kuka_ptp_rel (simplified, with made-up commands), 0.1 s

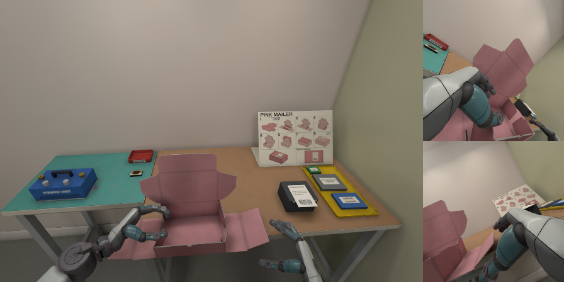R joints 4 12 0 111 91 -24 -21, 591 -126 37, 45 83 -33, 86 -30 42, 113, tips 21 -10 153, 30 123 156, 5 125 155. L joints 3 38 1 111 118 -28 -7, 566 243 92, 23 -95 -21, -97 -20 -15, 53, tips 23 -22 154, 30 -95 154, 7 -95 155. Torso joints 497. Base. Head 9 32. Camera 193 14 685, 83 14 -53, 16 -99 0

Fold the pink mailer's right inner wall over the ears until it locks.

R: PTP_REL {A1 -0.16, A2 0.24, A3 -0.47, A4 0.09, A5 -1.30, A6 1.17, A7 1.51}
R: GRIP(113.9)
L: PTP_REL {A1 0.00, A2 -0.04, A3 -0.01, A4 -0.07, A5 0.01, A6 -0.04, A7 -0.04}
L: GRIP(53.1)
